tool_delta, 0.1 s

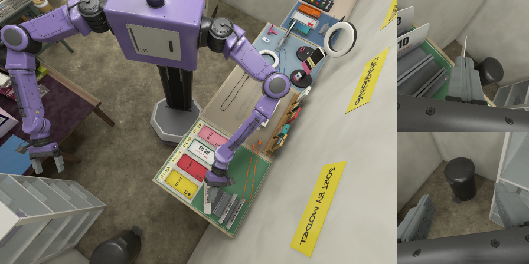R -641 866 100, 8 56 -83, -100 0 -10, 85. L 98 846 -24, -21 49 -84, -94 -34 4, 0. Base. Camera 978, 5 95 32, 100 -5 0

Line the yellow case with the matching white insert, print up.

R500500500 L475529490517515467500 B500500500
